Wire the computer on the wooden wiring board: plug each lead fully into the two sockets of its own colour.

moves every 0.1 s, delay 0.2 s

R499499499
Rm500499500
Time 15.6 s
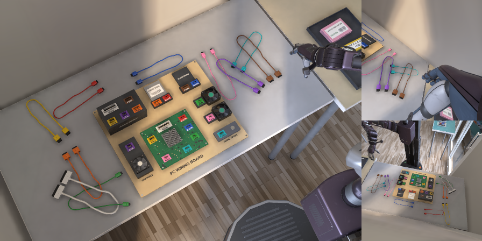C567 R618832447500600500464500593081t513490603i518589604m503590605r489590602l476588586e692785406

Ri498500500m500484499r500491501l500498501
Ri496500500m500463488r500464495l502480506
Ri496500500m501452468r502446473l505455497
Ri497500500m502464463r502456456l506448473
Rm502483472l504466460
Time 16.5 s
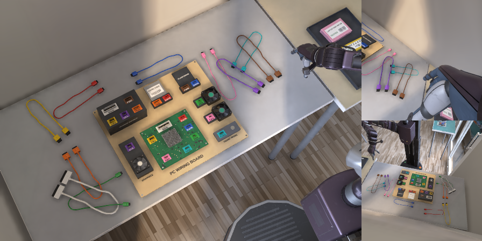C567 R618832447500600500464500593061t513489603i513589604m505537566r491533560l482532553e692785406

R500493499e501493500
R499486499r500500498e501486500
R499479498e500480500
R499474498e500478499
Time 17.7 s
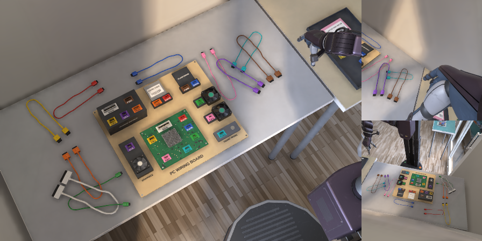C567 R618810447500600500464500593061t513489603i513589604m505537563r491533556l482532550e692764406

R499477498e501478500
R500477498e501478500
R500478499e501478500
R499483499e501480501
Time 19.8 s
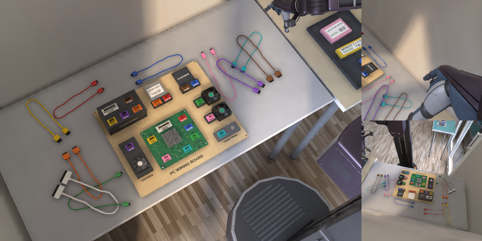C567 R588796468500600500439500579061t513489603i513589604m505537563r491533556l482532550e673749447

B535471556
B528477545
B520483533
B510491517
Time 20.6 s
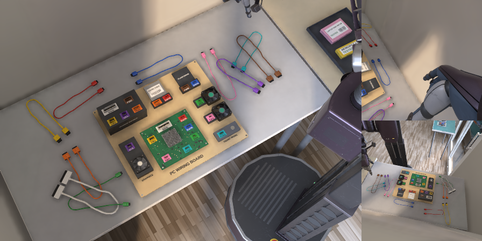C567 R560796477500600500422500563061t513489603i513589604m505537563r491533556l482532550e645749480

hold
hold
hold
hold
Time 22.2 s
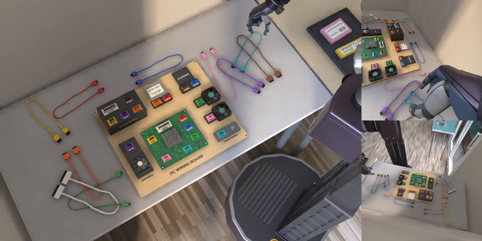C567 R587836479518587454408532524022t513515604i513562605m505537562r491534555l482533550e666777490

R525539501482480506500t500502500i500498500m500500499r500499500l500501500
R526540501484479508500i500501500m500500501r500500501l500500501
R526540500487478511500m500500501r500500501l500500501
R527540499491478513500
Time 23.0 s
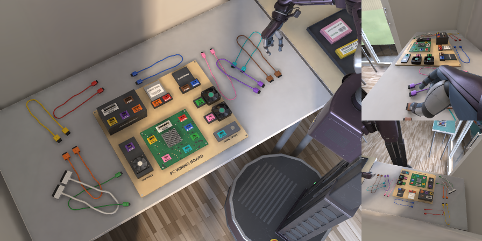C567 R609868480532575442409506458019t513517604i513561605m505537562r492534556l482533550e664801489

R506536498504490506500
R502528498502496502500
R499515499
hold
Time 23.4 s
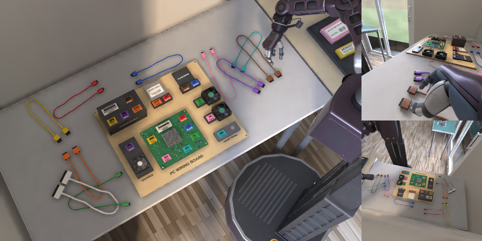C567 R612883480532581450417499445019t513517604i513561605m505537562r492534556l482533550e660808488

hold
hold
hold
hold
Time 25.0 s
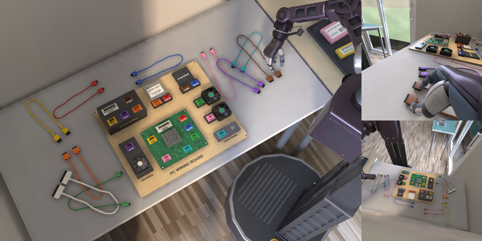C567 R616890475532581451417499444019t513517604i513561605m505537562r492534556l482533550e662813486

R500508498
hold
hold
Rt499505500i499496500
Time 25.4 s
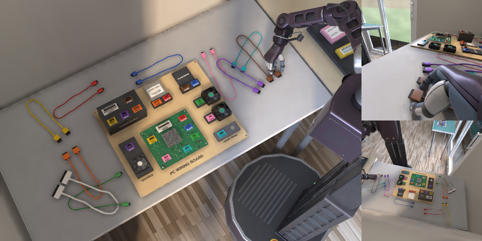C567 R616894474532581450417499444019t513517604i513561605m505537562r492534556l482533550e661816485

R500500499
Rt500505500i500496500
Rt499505500i500495500
Ri500495500
Rt499504500i500495500
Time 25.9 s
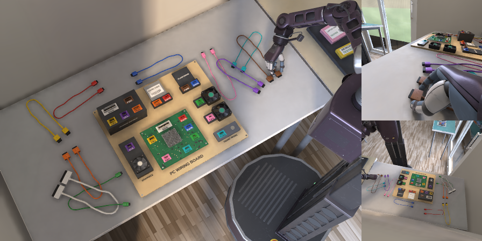C567 R616894474532581451417499444013t513521605i513558605m505536562r492534556l482533550e661815485

Rt500505499i501496499l500500499
Rt500513496i502488496m500500498r500500498l500500498
Rt501520493i503481493m500500497l501500498
Rt500515495i502487496r500500497l501500498
R500499499t500508498i502493498m500500497l501500498
R500497499m500500497r500500498
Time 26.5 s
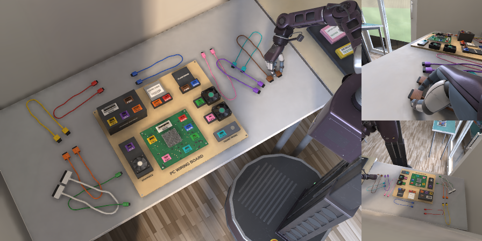C567 R616894474532581451417499444009t514524604i513555605m505537560r492534554l482533549e661816485

R500493499i501492498r500500498l500500498
R499488499m500500497r500500498l500500498
R499486499
R500490499m500500498r500500498l500501498e502491503
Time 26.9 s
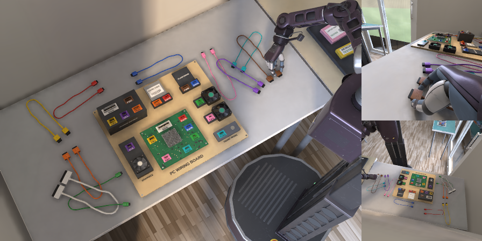C567 R616893474532581450417499444010t513524604i514556605m505537557r492534552l482533547e661815485

Rm500500498r500500498
hold
hold
R500499499m500501499r500501499l500501499
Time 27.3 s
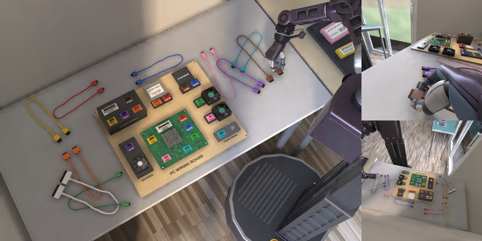C567 R616889474532581451417499444010t513524604i513556605m506537555r492534550l482534545e663811487

hold
R499492499
R499479499501500500500
R494470497507500499500r500501499l500500499
R487470494517499497500t501509497i501490497
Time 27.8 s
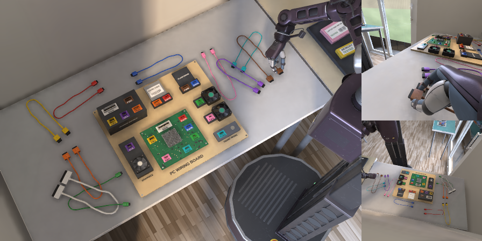C567 R616887474532581451417499444010t513524604i513556605m506538553r492534548l482535543e663811487

R476476490525498497500t501511497i501488497
R465484488527497498500t501513496i502486496r499501499
R455491486527496500500t501511497i502489497e468480505
R449496485526496502500t500508498i501492498e453481503
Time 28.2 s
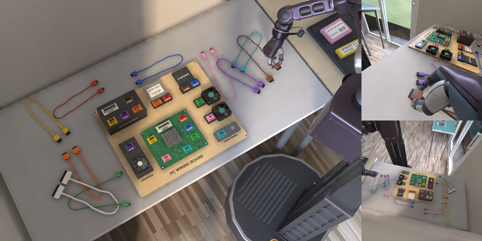C567 R609877472535590474418516444010t514524604i512555605m506538553r492535547l482535543e667800489

R446498484525495505500t501509498i502491498
R446499484522494506500t501511497i502489497
R447500484520493507500t501514496i502487496
R447500485519493509500t501516495i502485495
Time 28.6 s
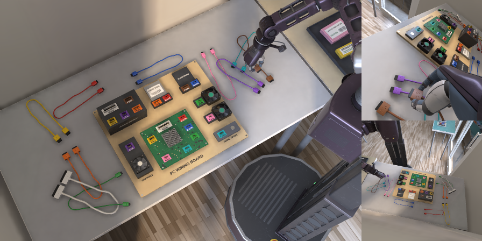C567 R585876467531594514422534448010t514523604i513555605m506538553r491536547l481535542e643792489

R447500485518493511500t501518494i502483494
R447500485517493513500t502519493i503481493
R447501485516493515500
R448501485515493517500e467512480
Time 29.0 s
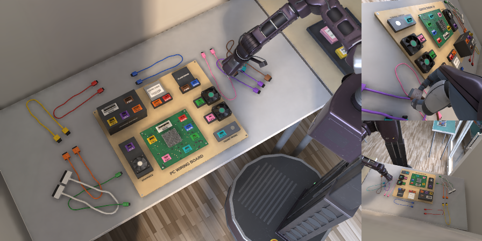C567 R565875462517591538422536449010t514524604i513555605m506538553r491536547l481535542e628792485

R449501486515494519500e472517480
R450501487514495521500
R453502488513496523500
R458502490512496525500
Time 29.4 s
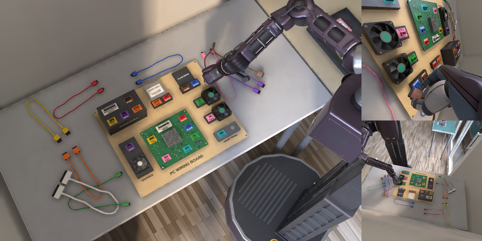C567 R542876457491582557419527448009t514524604i513555605m506538553r491536547l481535542e614797476

R467503492511497525500
R477505494509499524500
R487511497506500519500
R495519500504501510500
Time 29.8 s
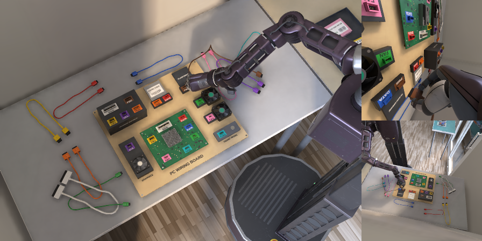C567 R525876453463564567416507446009t514524604i513555605m506538553r491536547l481535542e610811469

R500519501
R501511501t500512497i502486496
Rt499507499i501492498m500500499
hold
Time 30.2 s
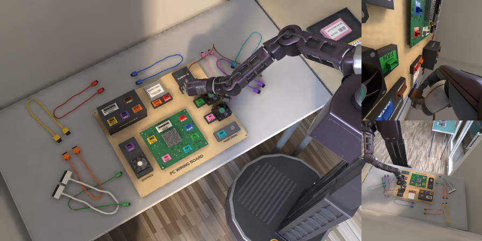C567 R522882452455556570415498447010t514524604i513555605m506538553r491536547l481535542e612823464

hold
Rt500509498
hold
hold
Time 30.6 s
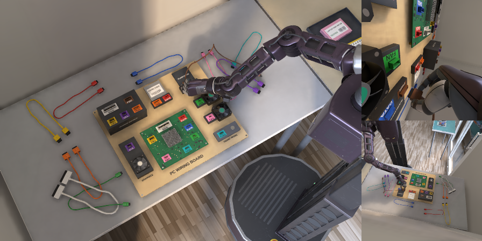C567 R522882453455556570415498447011t514523605i513555605m506538552r491536547l481535542e612823464

hold
hold
hold
hold
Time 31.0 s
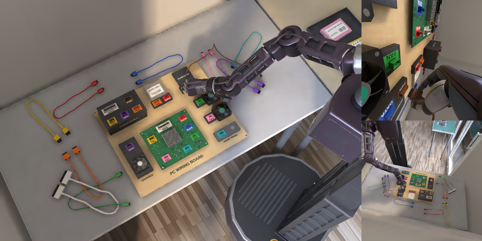C567 R522882453456556570415498447011t514523605i513555605m506538552r491536547l481535542e612823464

hold
hold
hold
hold
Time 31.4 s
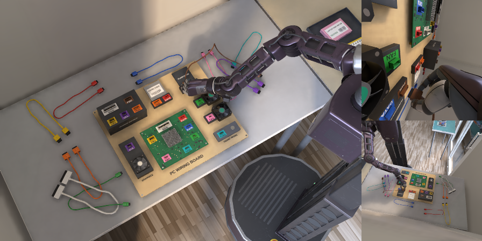C567 R522882453456556570415498447011t514523605i513555605m506538552r491536547l481535542e612823464

hold
hold
hold
hold
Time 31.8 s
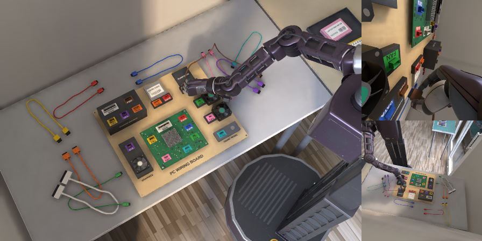C567 R522882453456556570415498447011t514523605i513555605m506538552r491536547l481535542e612823464

hold
hold
hold
R500503498505501502500e497503495
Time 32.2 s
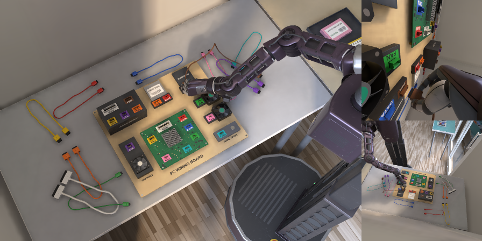C567 R522882453456556570415498447011t514523605i513555605m506538552r491536547l481535542e612823464

R500506497508502504500
R500506497507501503500
R500504498
R500505499
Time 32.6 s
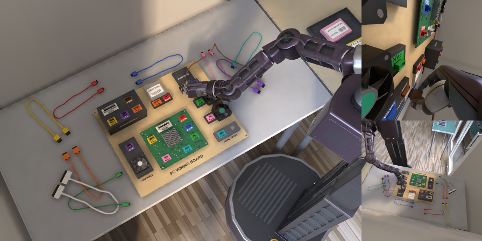C567 R522884452455549575414499449011t514523605i513555605m506538552r491536547l481535542e611826461

R500506499t501509498i500492498
hold
Rt502510497i501491497
R500501499t503512496i502489497
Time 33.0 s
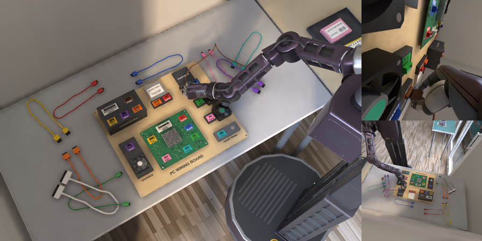C567 R522886452455548575414500448011t513523605i513555605m506538552r491536547l481535542e611827460

Rt501510497i501492497
Rt501509498i501493498
hold
Rt500505499i500496499
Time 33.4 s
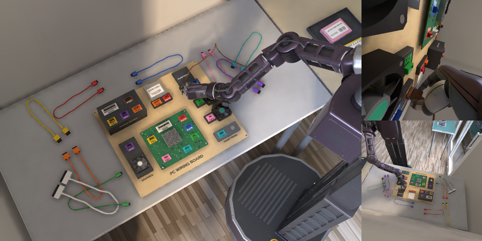C567 R522886452455548575414500448011t514523604i513555605m506538552r491536547l481535542e611827460

Rt500501500i500499500
R499499499t500498500i500502500
Rt500496500i500504500
R500497500499500499500t500496500i500504500
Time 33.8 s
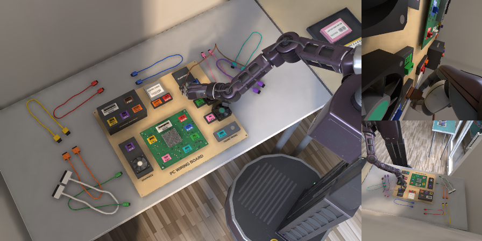C567 R522886452455548575414500448012t514522605i512556605m506538552r491536547l481535542e611827460

R501493500496500497500
R501489501494501496500m500500502r500499501l500500501
R501489501493501496500i500501500m500499505l501498502
R504491502494500496500t499499500i500502500r500500504l500499503
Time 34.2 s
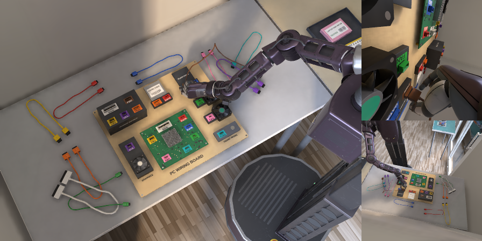C567 R522884452456552573414500449018t514518605i512560605m506538552r491536547l481535542e611826461

R508495504m500500505r500499503l501499505
R509497504m500500505r500499506
Rm500500505
Rr500500504l500499502
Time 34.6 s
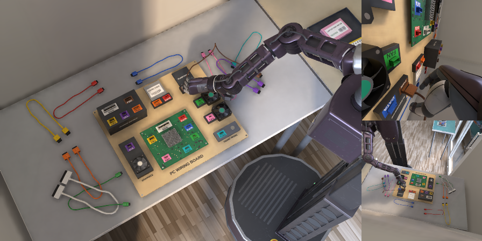C567 R525881454459559569414500449019t513517605i512561605m506537559r491534551l482533547e613821466

Rl500500501
Rl500500501
hold
Rl501500501
R501501499
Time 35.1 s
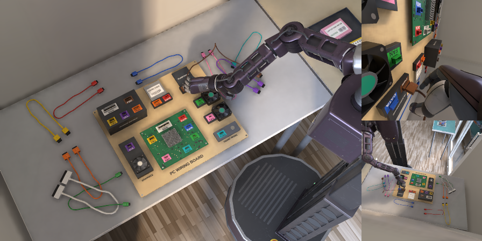C567 R525881454459559570414500449020t513517605i512562605m506537562r491534555l482533549e613821466

hold
R500500499
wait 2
Rt500511500i501489501
Rt500506499i501495500
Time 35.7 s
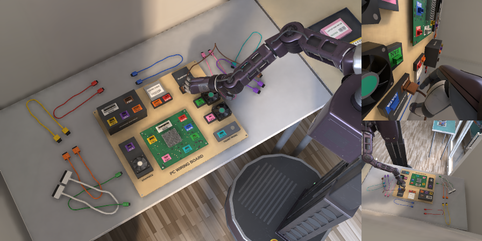C567 R525882454459559570414500449020t513517605i512562605m506537562r491534555l482533550e613822466

Rt501521494i502481494m500500498r500500498l500500498
Rt500504500i500495500m500500501r500499500l500499500
Rt499500501
Rt499496502i499503502r500500501l500500501
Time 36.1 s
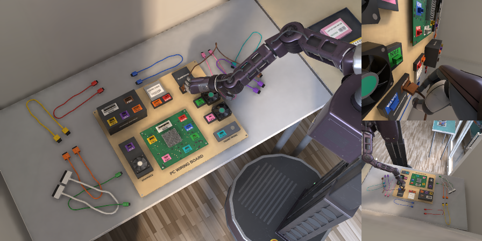C567 R525882454459559570414500449000t513532602i514548603m506537561r491534554l482533549e613822466

Rt501512496i502487495m500500499r500500499l500501500
Rt500500501i500501500m499500500r500501500
R500501499t500498501
R501502500t500494502i499507502r500500501
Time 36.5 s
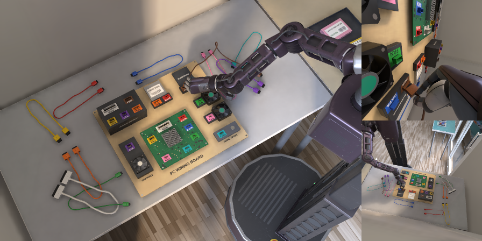C567 R525882454459559570414500449000t513533603i514545604m506537562r491534555l482533550e613822466

R501503501t500497500i499505501
R501505501t500499500i500504501
R500505500
R499505498
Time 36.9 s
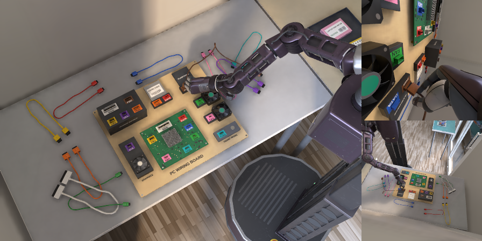C567 R525882455458559570414500449005t513528604i513553606m505537563r491534556l482533550e613822466

R499505497i500499500
R500506498i500498500
hold
Ri501497499
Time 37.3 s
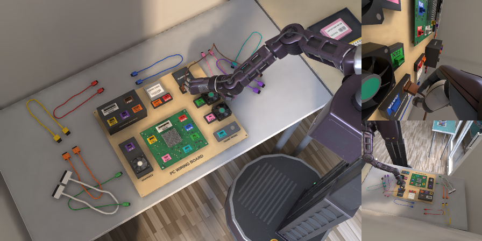C567 R525883454458558570414500449005t513528604i513553606m505537563r491534556l482533550e613823465

hold
Ri501497499
Ri501496499
R501506500
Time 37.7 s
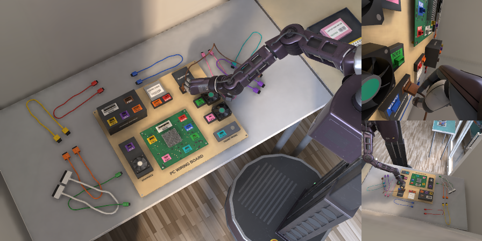C567 R525883454458558570414499449004t513528604i513553606m505537563r491534556l482533550e613823465

R501506499
R502505497i501496499
R502505496i501496499
Ri501496499
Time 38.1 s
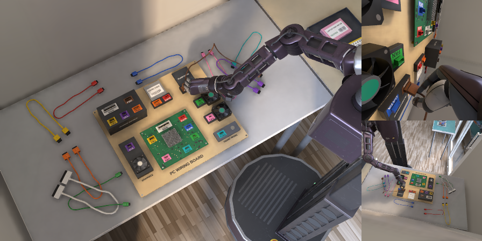C567 R525883454458558570414499449004t513528604i513552605m505537563r491534556l482533550e613823465

R501506499
R501507500
Ri501497500
hold
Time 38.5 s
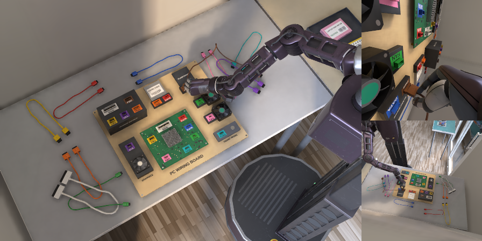C567 R525882453458558570414499449003t513528605i513550605m505537563r491534556l482533550e613823465

R501508500
hold
Ri501498500
hold
